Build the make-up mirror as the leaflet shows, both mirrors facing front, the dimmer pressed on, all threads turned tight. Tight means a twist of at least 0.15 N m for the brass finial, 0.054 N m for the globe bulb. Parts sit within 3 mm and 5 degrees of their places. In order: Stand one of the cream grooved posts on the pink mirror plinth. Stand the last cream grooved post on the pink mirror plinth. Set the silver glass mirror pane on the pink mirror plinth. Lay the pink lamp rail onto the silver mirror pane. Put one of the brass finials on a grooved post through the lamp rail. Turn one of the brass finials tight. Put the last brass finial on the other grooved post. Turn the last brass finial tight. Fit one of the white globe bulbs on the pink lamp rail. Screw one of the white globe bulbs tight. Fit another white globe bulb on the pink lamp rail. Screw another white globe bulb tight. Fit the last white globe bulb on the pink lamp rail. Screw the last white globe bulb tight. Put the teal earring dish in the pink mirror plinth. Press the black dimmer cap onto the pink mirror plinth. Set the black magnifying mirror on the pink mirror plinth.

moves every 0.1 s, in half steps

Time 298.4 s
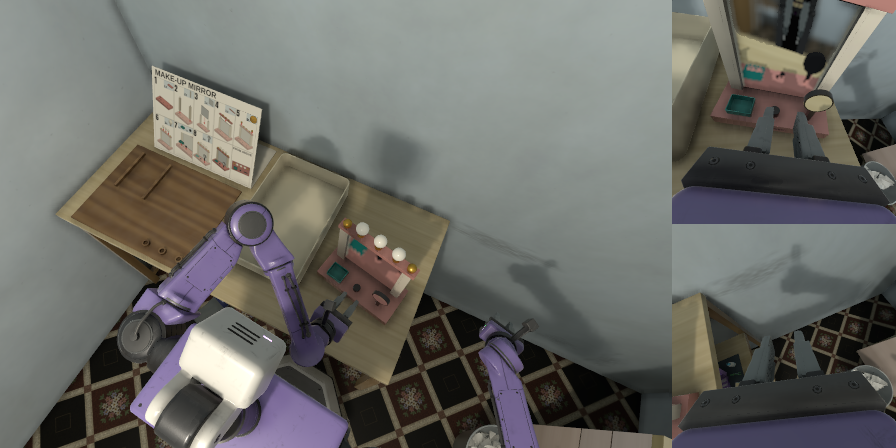C564 R626752306544571555578501437030e591693195 L519754319551550569581499441030e460674338

L473476506
L486488503
hold
hold
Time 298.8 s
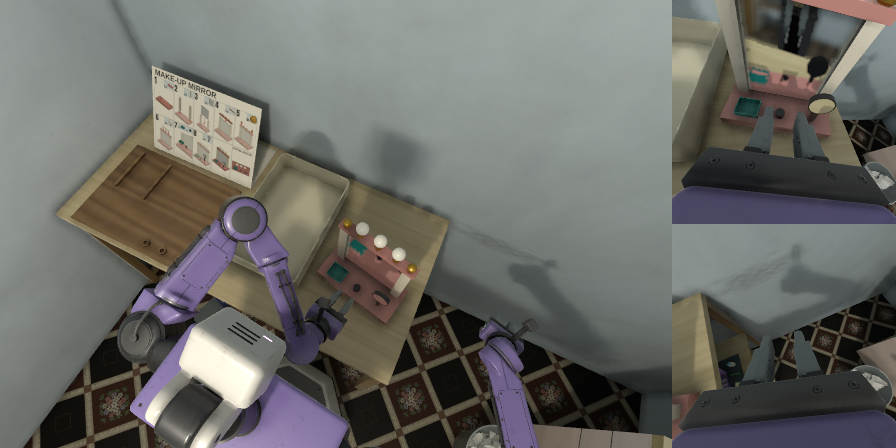C564 R626752306544571555578501437030e591693195 L517752320551550570581500441030e457671339

hold
hold
hold
hold
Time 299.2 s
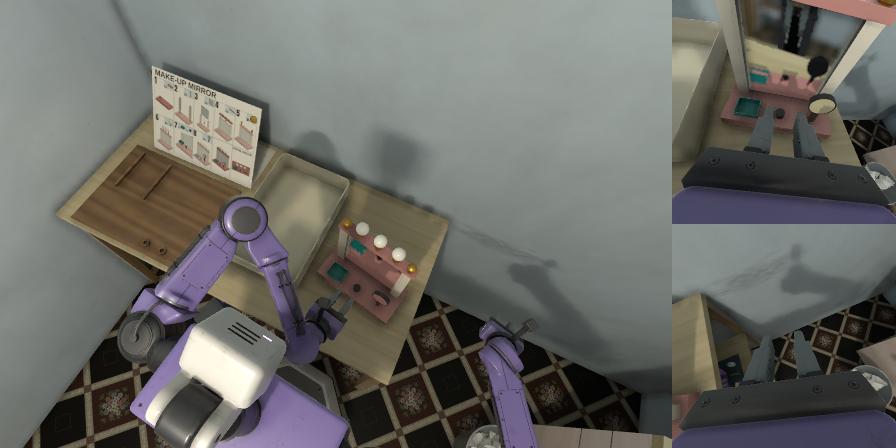C564 R626752306544571555578501437030e591693195 L517752320551550570581500441030e457671339

hold
hold
hold
hold
